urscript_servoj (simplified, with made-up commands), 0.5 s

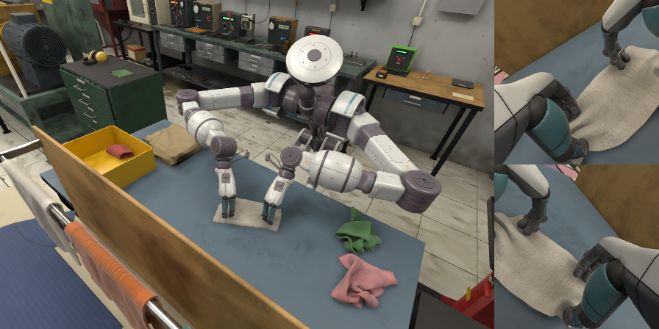R joints 123 43 -89 112 67 -58 35, 736 -15 25, -1 0 -100, 76 65 0, 61, tips 21 18 153, 30 99 155, 6 99 154. L joints 121 52 -87 132 49 -93 92, 653 143 24, -1 0 -100, -97 -23 1, 46, tips 21 -24 153, 30 -92 154, 6 -91 154. Torso joints 266. Base. Camera 1312 462 825, -65 -45 -61, -60 80 5
right: servoj([2.1530, 0.7433, -1.5525, 1.9628, 1.1736, -1.0163, 0.6115])
right: rq_move(125)
right: set_thumb([0.021, 0.018, 0.153])
right: set_index([0.030, 0.099, 0.155])
right: set_middle([0.006, 0.099, 0.154])
left: servoj([2.1046, 0.9043, -1.5155, 2.2995, 0.8623, -1.6193, 1.5974])
left: rq_move(156)
left: set_thumb([0.021, -0.024, 0.153])
left: set_index([0.030, -0.092, 0.154])
left: set_middle([0.006, -0.091, 0.154])
set_torso([0.266])
set_base([0.000, 0.000, 0.0000])

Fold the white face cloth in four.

right: servoj([2.1438, 0.7606, -1.5519, 1.9822, 1.1540, -1.0063, 0.6187])
right: rq_move(100)
right: set_thumb([0.021, 0.013, 0.153])
right: set_index([0.029, 0.106, 0.155])
right: set_middle([0.006, 0.108, 0.155])
left: servoj([2.0973, 0.9016, -1.5220, 2.3149, 0.8446, -1.6315, 1.6110])
left: rq_move(125)
left: set_thumb([0.021, -0.017, 0.153])
left: set_index([0.030, -0.100, 0.155])
left: set_middle([0.006, -0.100, 0.155])
set_base([0.000, 0.000, 0.0001])
